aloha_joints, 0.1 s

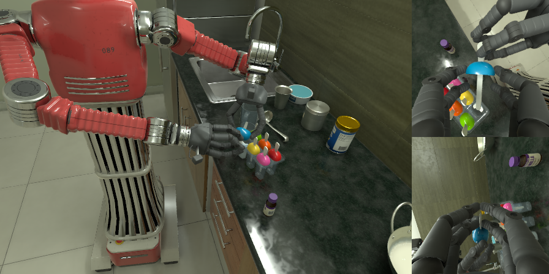R joints 79 -18 -105 67 131 4 138, 410 440 1082, 10 98 -19, -10 -19 -98, 0, tips 18 -7 146, 18 6 146, -18 8 147, -18 -8 147. L joints -23 57 49 128 -98 95 -99, 352 468 1080, 42 -21 -88, -41 -91 3, 44, tips 18 30 147, 18 -31 147, -18 -28 147, -18 28 146. Torso joints 520. Camera 957 257 1591, -75 12 -65, 13 99 3
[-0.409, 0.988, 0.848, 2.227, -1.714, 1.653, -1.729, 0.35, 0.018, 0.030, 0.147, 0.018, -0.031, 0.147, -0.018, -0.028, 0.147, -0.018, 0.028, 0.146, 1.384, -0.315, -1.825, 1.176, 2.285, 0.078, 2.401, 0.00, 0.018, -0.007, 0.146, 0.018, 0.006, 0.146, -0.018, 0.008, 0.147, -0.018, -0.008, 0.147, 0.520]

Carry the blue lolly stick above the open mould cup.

[-0.409, 0.988, 0.847, 2.228, -1.715, 1.653, -1.728, 0.23, 0.018, 0.027, 0.146, 0.018, -0.028, 0.147, -0.018, -0.028, 0.147, -0.018, 0.028, 0.146, 1.384, -0.315, -1.826, 1.176, 2.285, 0.078, 2.401, 0.00, 0.018, -0.006, 0.145, 0.018, 0.003, 0.145, -0.018, 0.003, 0.145, -0.018, -0.004, 0.145, 0.520]
